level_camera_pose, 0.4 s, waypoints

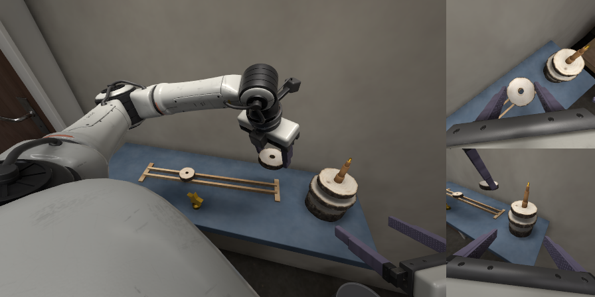R 329 418 217, -15 53 83, 98 0 17, 128. L 141 363 402, 31 89 32, 73 0 -69, 75. Base. Head 49 40. Camera 516, 0 64 77, 100 0 0
R582605304485553583598500517128 L535591351531589532573500431075 B500500500 E500500

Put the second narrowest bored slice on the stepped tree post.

L558571343534590529566500425065
